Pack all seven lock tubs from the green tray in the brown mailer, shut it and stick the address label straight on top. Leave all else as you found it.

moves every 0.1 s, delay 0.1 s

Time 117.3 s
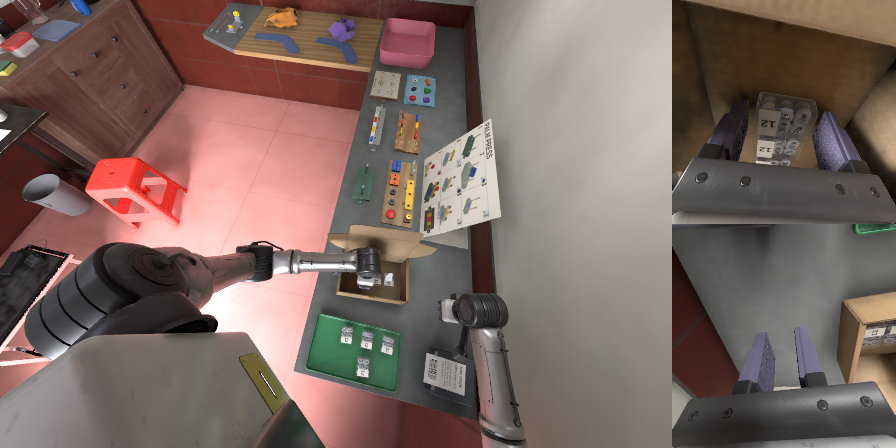C565 R581684259501600500401500515024e575643178 L526711294507600499515500599068e442657292

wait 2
L500484500
L500468499
L499456497
L496454490
L491468474
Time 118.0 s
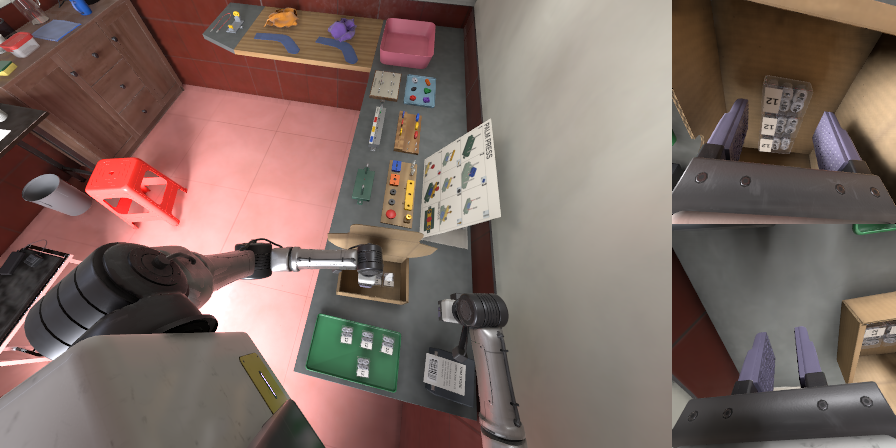C565 R581684259500600500401500515024e575643178 L526700293507600499515500599068e441657294

L485489458
L481502448
L480506447
L481506448
L482506449
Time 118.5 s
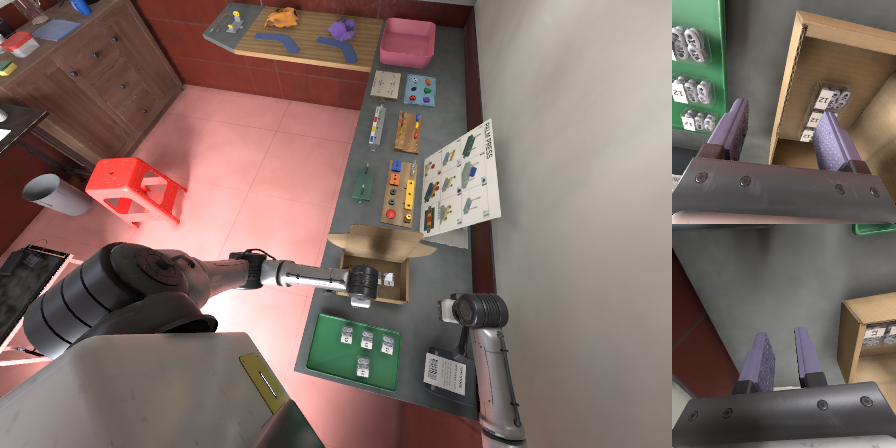C565 R581684259500600500401500515024e575643178 L518693273507600499515499599068e435660286

L482507448
L482509451
L486515463
L491519477
L496514490
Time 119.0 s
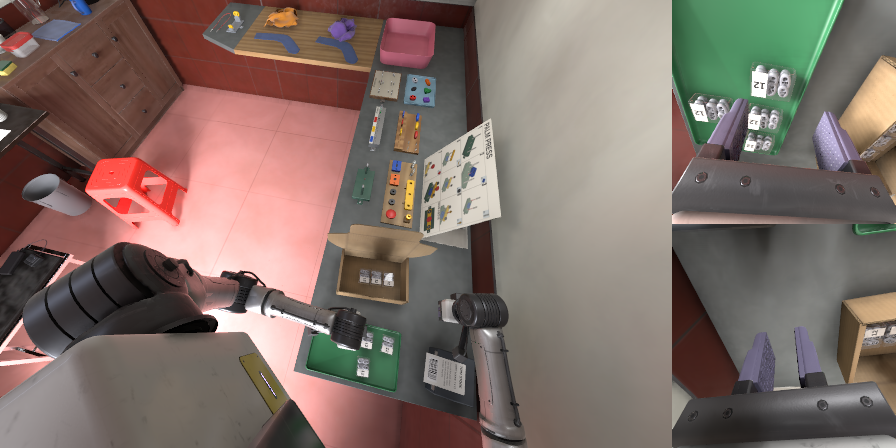C565 R581684259500600500401500515024e575643178 L509698248507600499515500599068e429662272

hold
hold
hold
L501513500
L501524500
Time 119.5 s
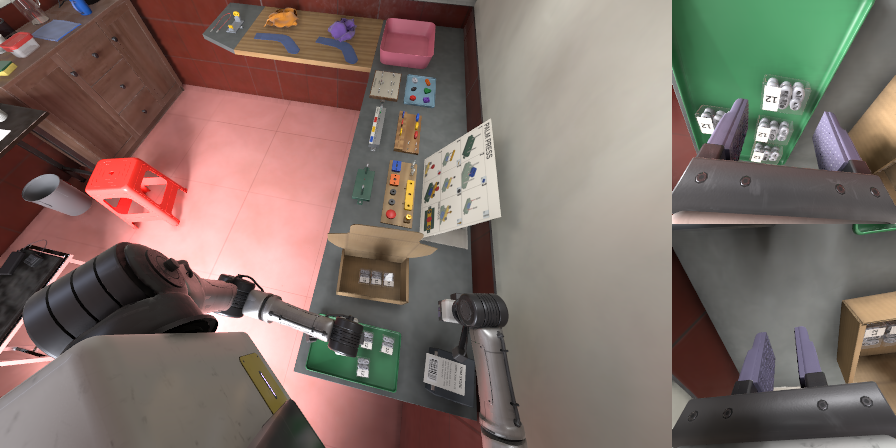C565 R581684259501600500401500515024e575643178 L508702245507600499515500599068e427663271

L501525499499499500500
L500518500
L500510500
hold
hold
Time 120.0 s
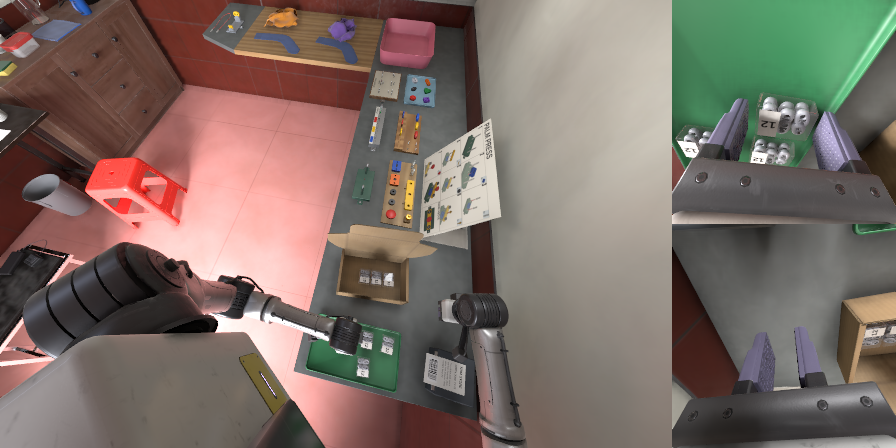C565 R581684259501600500401500515024e575643178 L508711245507600499515500599068e427663270

L500500500500500500483
hold
hold
hold
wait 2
L500500500500500500496
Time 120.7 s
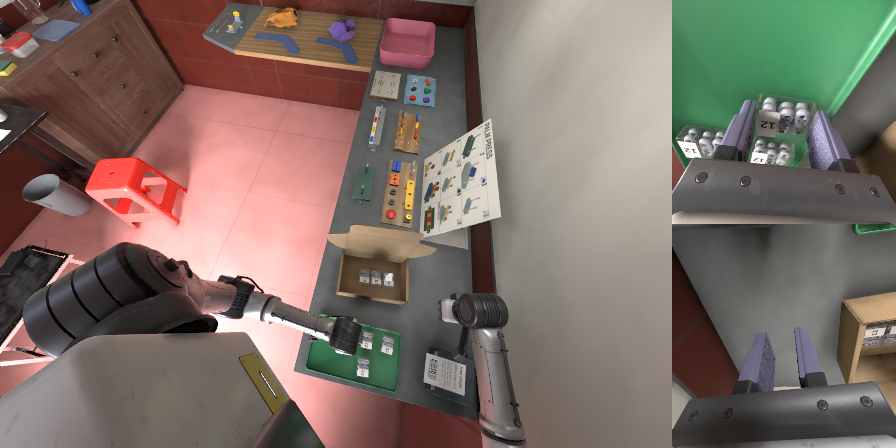C565 R581684259501600500401500515024e575643178 L508711245507600499515501599054e427663270

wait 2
L500486500
L501471501
L501460506
L502458513
L503465526
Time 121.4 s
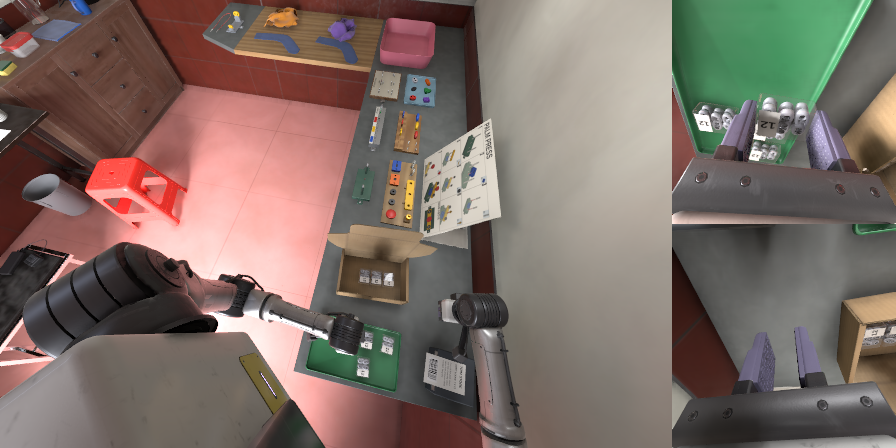C565 R581684259500600500401500515024e575643178 L509699247507600498514501599053e428663271

L505476538
L506488547
L507496550
L507500550
L507500550
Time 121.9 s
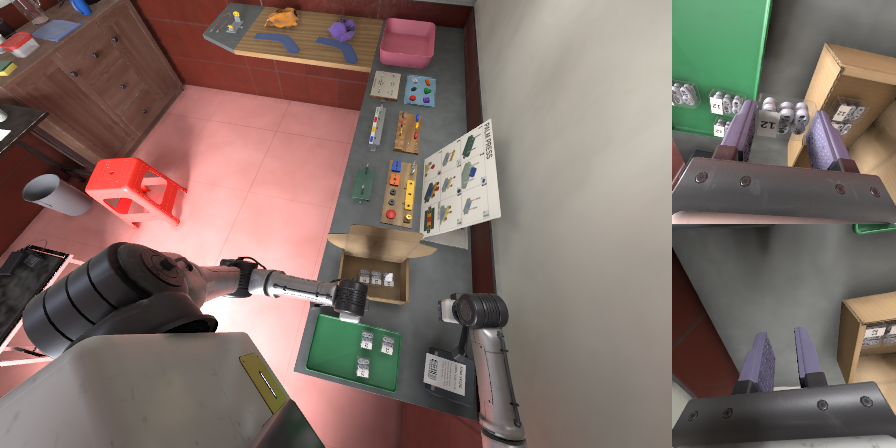C565 R581684259501600500401500515024e575643178 L511690268507600498515501599053e430660282

L506500550
L506500548
L506500543
L505500534
L502500519
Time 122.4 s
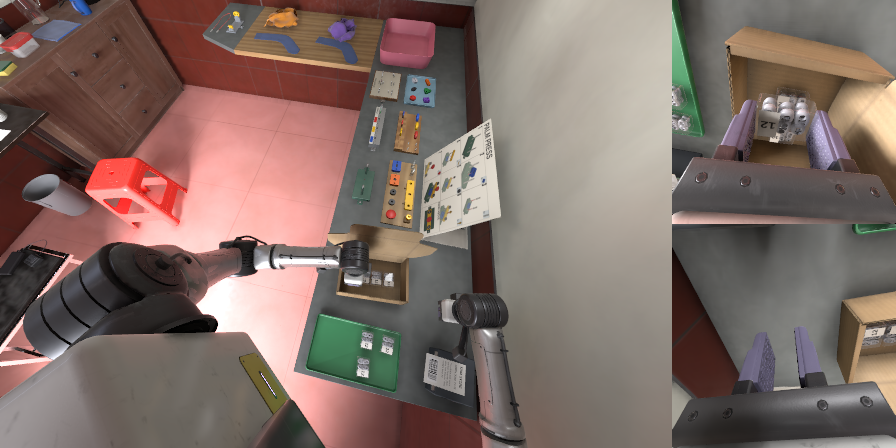C565 R581684259501600500401501515024e575643178 L515690293507600498515501599053e431656295

L501500507
hold
hold
hold
hold
L499517499
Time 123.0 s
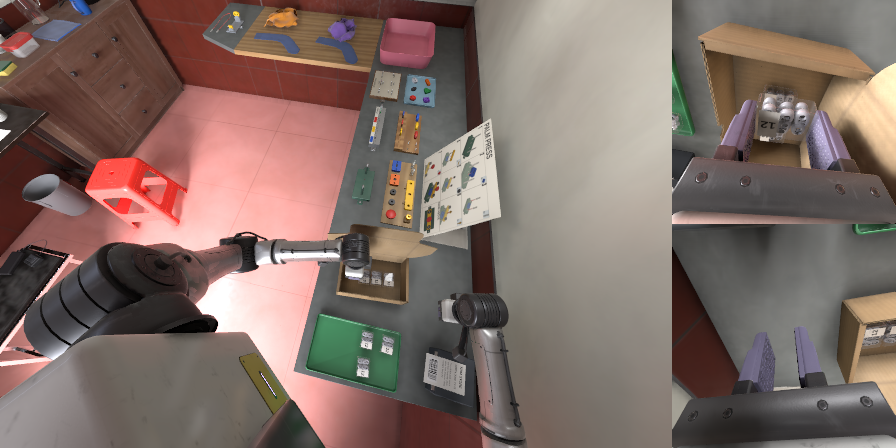C565 R581684259501600500401500515024e575643178 L515690296507600499514500599053e431655298

L499533499501500500500
L499543499
L499542499
L499533500
L500520500500500500515
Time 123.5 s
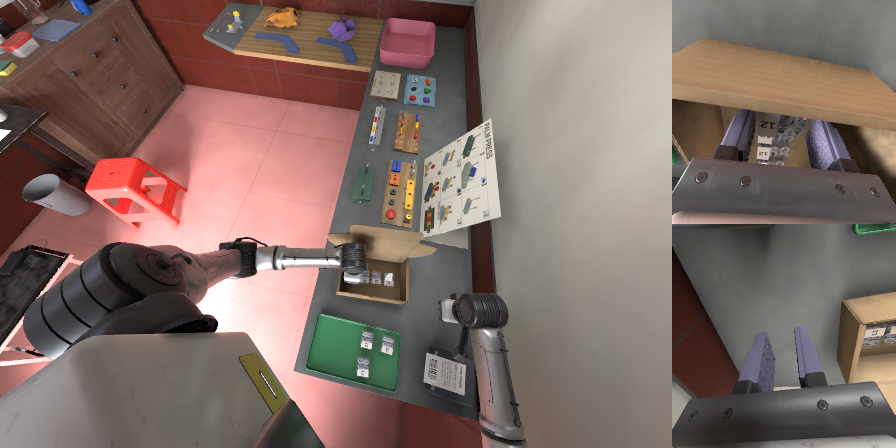C565 R581684259501600500401501515024e575643178 L515708295506600499515500599053e430656295

L500508500
hold
hold
hold
hold
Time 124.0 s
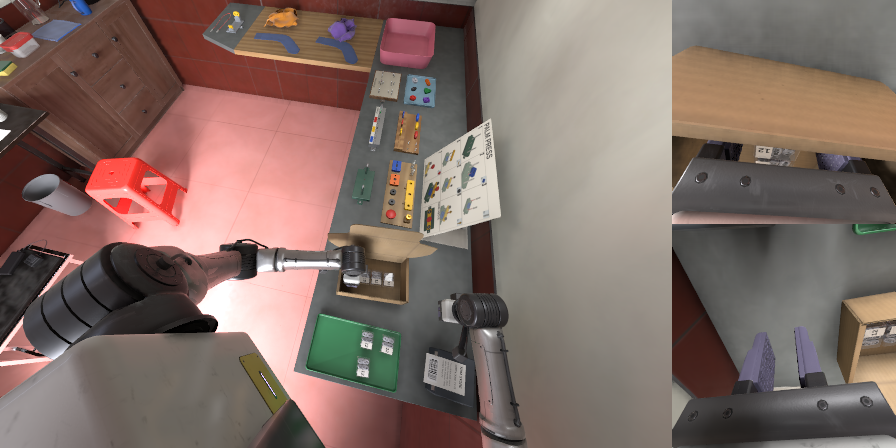C565 R581684259501600500401500515024e575643178 L515711295506600499515500599068e430657293

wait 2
L500485500
L501469500
L501456497
L501454490
L502468473
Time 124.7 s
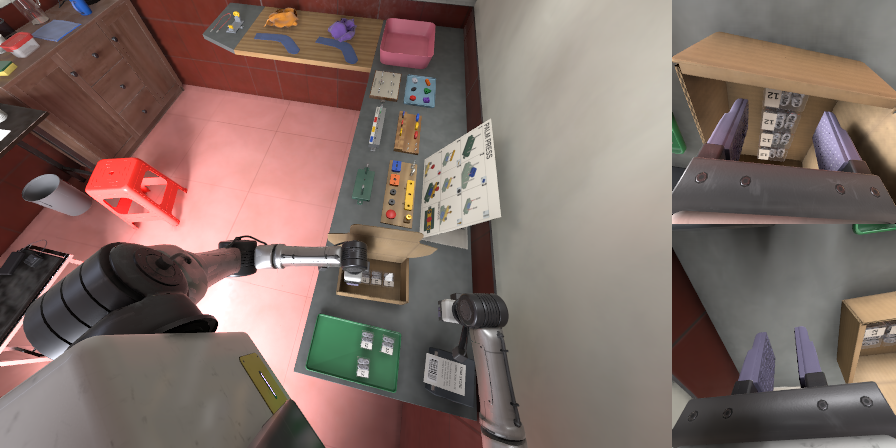C565 R581684259500600500401500515024e575643178 L515698294507600499515500599068e430656295

L504486457
L505498446
L504503445
L504505446
L504505447
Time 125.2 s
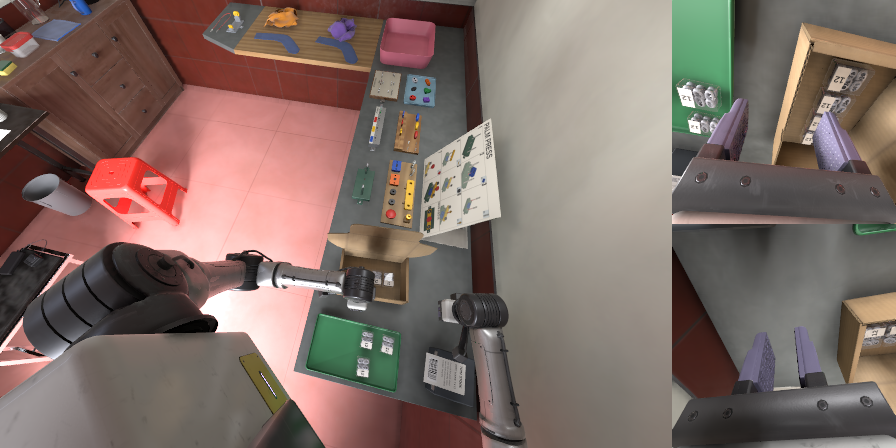C565 R581684259501600500401501515024e575643178 L517692271506600500514500599068e434659287

L505504446
L504504446
L504505446
L504505446
L504505446
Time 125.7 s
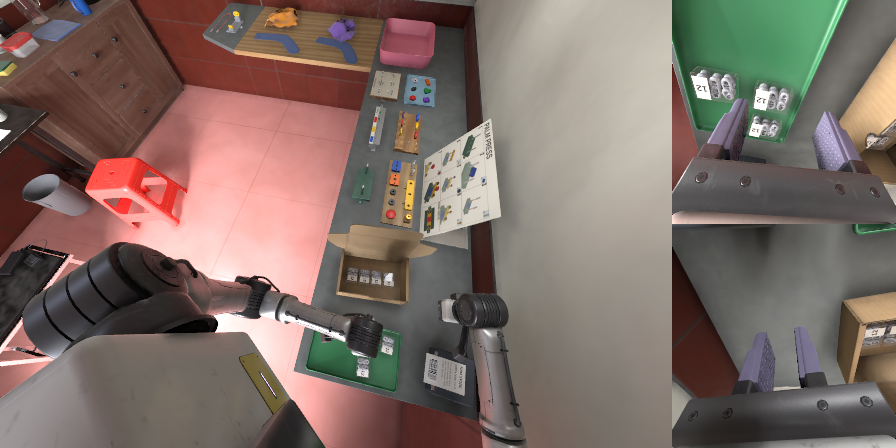C565 R581684259501600500401500515024e575643178 L519695243506600500514500599068e439663270

L504506449
L503513462
L502518477
L500514490
L500506497
